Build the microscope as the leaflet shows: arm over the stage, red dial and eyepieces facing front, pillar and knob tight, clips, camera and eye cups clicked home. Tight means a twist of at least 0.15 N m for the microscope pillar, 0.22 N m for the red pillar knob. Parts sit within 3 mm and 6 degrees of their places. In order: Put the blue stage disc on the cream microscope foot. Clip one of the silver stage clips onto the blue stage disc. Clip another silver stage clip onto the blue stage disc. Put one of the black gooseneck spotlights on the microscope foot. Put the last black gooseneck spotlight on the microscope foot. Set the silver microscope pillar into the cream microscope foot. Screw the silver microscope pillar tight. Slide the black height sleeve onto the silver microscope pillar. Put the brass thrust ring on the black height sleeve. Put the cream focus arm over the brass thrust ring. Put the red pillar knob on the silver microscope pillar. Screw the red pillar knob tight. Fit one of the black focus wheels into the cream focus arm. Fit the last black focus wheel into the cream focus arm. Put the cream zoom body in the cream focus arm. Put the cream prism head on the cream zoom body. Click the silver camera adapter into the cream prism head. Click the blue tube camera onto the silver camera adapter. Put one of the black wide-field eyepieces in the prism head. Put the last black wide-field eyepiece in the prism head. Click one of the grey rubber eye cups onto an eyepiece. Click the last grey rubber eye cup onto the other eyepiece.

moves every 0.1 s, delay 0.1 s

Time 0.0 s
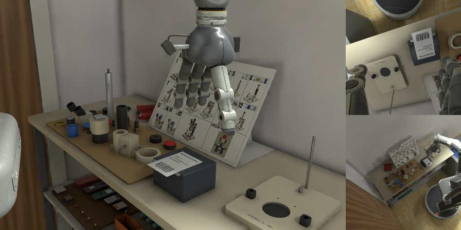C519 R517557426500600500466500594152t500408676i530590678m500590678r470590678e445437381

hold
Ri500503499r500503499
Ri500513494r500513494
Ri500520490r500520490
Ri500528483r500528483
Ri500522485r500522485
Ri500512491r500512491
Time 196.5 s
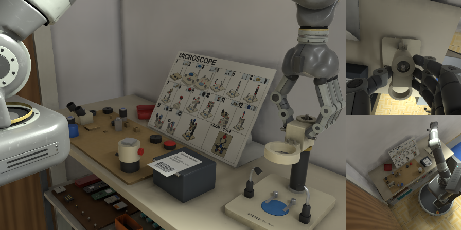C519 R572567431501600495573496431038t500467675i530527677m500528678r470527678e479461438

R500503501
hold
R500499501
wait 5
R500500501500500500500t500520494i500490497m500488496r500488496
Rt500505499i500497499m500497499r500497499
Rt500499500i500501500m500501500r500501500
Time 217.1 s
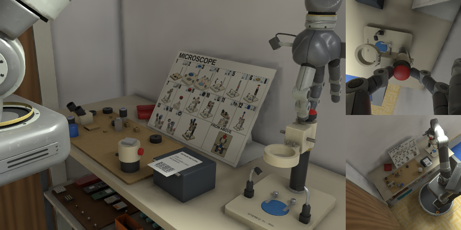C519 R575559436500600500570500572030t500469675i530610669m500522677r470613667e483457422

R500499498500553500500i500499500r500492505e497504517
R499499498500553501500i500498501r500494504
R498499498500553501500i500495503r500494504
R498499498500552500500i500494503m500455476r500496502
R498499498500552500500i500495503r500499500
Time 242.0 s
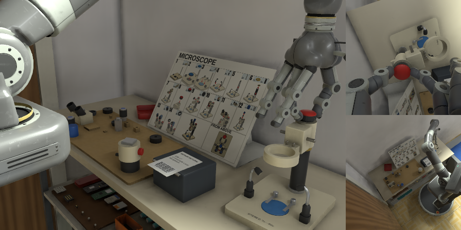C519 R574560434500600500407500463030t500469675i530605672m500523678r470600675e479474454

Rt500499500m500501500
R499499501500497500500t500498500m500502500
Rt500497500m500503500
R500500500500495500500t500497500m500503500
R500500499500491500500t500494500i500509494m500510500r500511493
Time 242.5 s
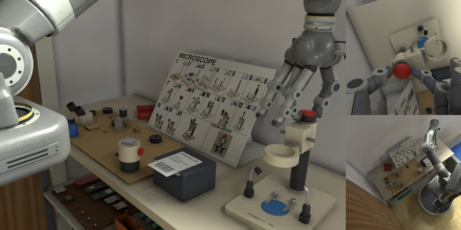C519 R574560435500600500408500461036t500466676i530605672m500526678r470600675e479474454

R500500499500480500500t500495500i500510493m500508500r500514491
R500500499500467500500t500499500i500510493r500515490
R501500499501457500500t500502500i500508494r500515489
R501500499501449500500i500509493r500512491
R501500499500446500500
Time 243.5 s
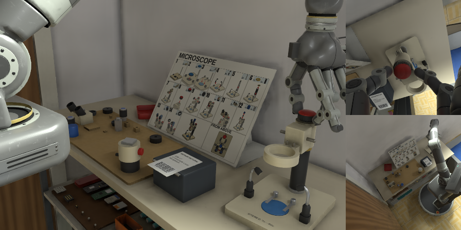C519 R575560434500600500537500407047t500464676i530622660m500534678r470624657e480462438

R501500501500446500500
R501500501500447500500
R500500501500447500500
R500499501500446500500
R499500501500446501500
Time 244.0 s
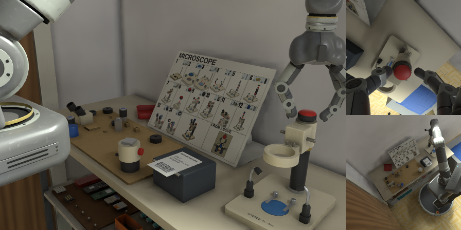C519 R575560435500600500599500486047t500464676i530625657m500534678r470624657e482459429

R500500501500446501500
R500500500500446500500
R499499500500447500500
R498500500500448500500
R499500501500448500500
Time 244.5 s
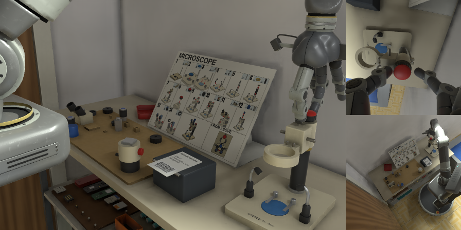C519 R575560435500600500561500579047t500464676i530625657m500534678r470624657e483457420

R499500500500448500500
R499499500500449500500
R499500500500452500500
R499500500500457500500e502500493
R499500500500472500500
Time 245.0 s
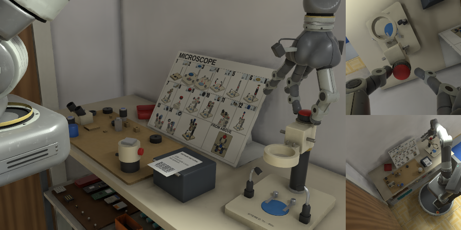C519 R574560436500600500468500595047t500464676i530625657m500534678r470624657e484456413

R500500500500490500500
hold
R500500500
Rt500501500m500498500
Rt500505500m500494500
R500500500500501500500
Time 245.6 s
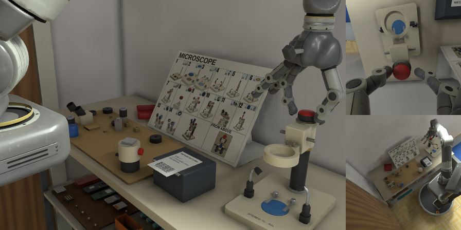C519 R574560435500600500445500584047t500464676i530625657m500534678r470624657e484456412

Rt500499500m500494500
R500500501500502500500t500499500m500494500
Rm500494500
R500500500500502500500m500494500
R500500500500504500500t500501500m500497499
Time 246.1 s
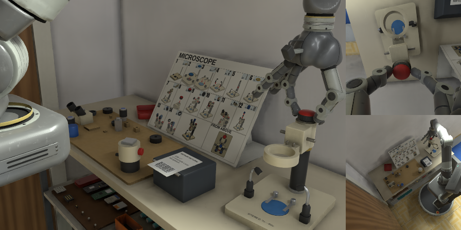C519 R574560436500600500447500585037t500465676i530625657m500525678r470624657e484456413

R500500500500508500500t500514496i500496504m500480492r500496503
R500500500500518500500t500526492i500493506m500464483r500493506
R501500499500530500500t500532488i500493506m500456476r500492506
R501499500500540500500i500492506r500492506
R501499500500547500500t500531488i500492506m500455476r500492506
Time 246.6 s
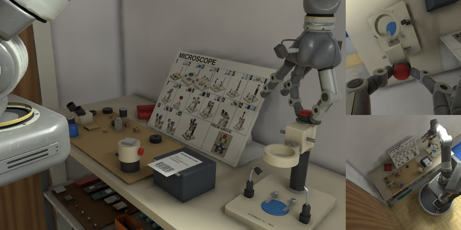C519 R574560436500600500474500596032t500467675i530619662m500523678r470619662e484456414

R501499500500551500500i500492506r500492505
R500499499500552500500i500492505r500492505
R500499499500552500500i500492505r500492505
R500499499500553500500i500492505r500492505
R500499499500553500500i500492505r500492505
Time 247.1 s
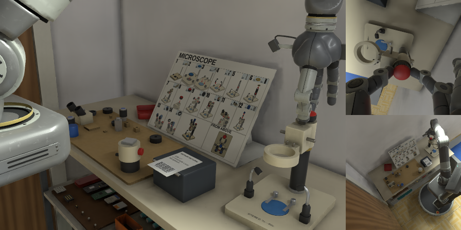C519 R575560435500600500565500576032t500468675i530607670m500523678r470607670e483457421

R499499499500553500500r500492504
R499499499500554500500
R499499499500554500500
R498499499500554501500m500455475r500497501
R498499499500554501500
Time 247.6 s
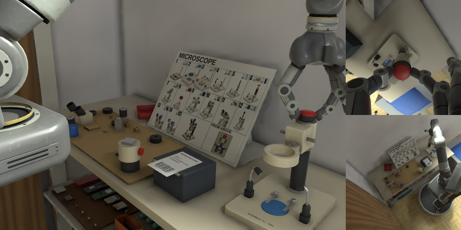C519 R576560435501600500598500483032t500468675i530600675m500523678r470597675e482459429

R498499499500554500500e497506520
R497499499500554500500
R497499500500553500500
R497499500500554501500
R497499501500554501500
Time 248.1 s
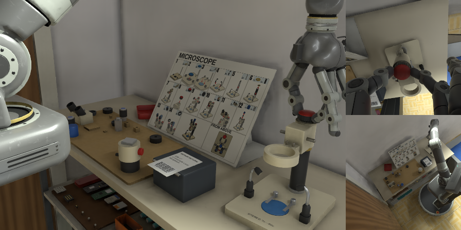C519 R575560434500600500534500406031t500468675i530599675m500523678r470594676e480462439

R498499501500554500500
R497499501500554500500
R498499502500554500500
R498499502500550500500
R498499502500545500500
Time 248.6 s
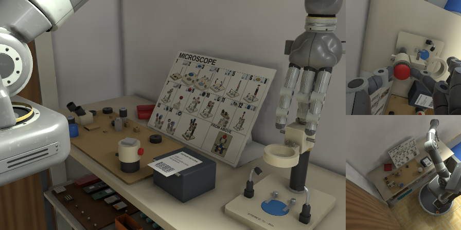C519 R574560434500600500435500424031t500468675i530599675m500523678r470594676e479469449

R499499502500532500500
R499499501500514500500
hold
hold
hold
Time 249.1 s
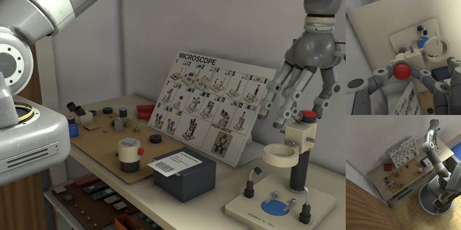C519 R574560434500600500407500463031t500468675i530599675m500523678r470594676e479473454

hold
Rt500516495m500475490
R499499501501498500500t500499500m500499500
Rt500498500m500501500
R499500501500497500500t500498500m500502500
R500500501500494500500t500497500m500503500
R500500500500490500500t500495500i500507496m500509500r500509496
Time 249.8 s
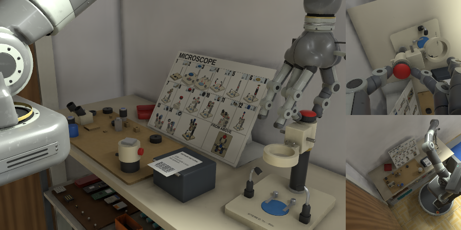C519 R574560435500600500409500459037t500465675i530599675m500526678r470594676e479473454

R500500498500479500500t500496500i500514491m500510499r500519490
R500500498500466500500t500499500i500514491m500506499r500520489
R501500499500455500500t500502500i500514490m500502500r500516489
R501500500500448500500t500502500i500513490r500512491
R501499499500445500500i500510492r500509493
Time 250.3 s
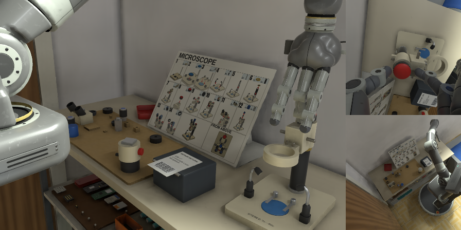C519 R574560434500600500449500414048t500463676i530616664m500535678r470616664e479468448

R501499499501445500500i500506495r500506495
R501500500501445500500
R501500500500445500500i500501499
R501499501500445499500e502493486
R501499501500445500500
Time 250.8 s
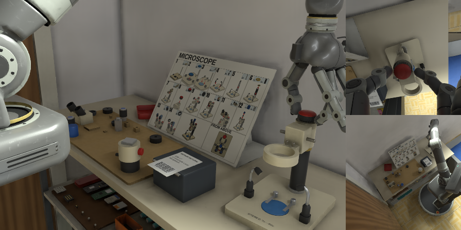C519 R575560434500600500551500414047t500464676i530624658m500534678r470624657e481462437

R501500501500445500500
R501500501500446500500i500502498r500500499
R500500501500446500500
R500499501500445500500r500501499
R499500501500447501500
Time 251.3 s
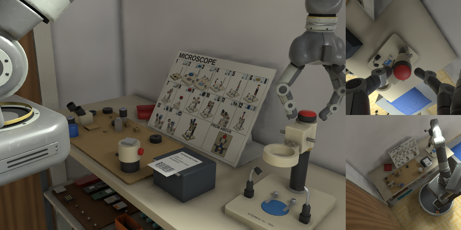C519 R575560435500600500600500503047t500464676i530623659m500534678r470624657e482459429

R499500501500448501500i500503497
R499500501500448500500
R499500500500448500500
R499500500500448500500
R499500500500448500500
